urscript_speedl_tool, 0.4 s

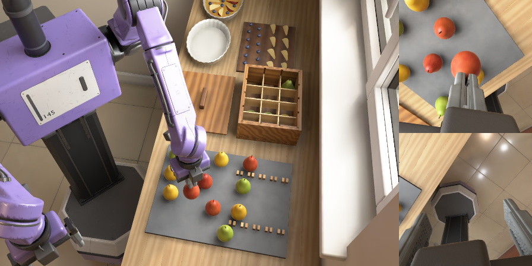R -302 806 244, 0 100 0, -80 0 -60, 94. L -32 994 504, 0 100 -1, -89 0 -45, 3. Base. Camera 1205, -1 83 56, 100 1 0

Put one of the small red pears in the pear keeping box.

speedl(in_tool([0.000, 0.000, 0.000, 0.00, 0.00, 0.00]), a=5) # right
rq_move(0) # right
speedl(in_tool([-0.142, -0.267, 0.001, 0.00, 0.00, -0.68]), a=5) # left
rq_move(238) # left
set_base([0.000, 0.000, 0.000])
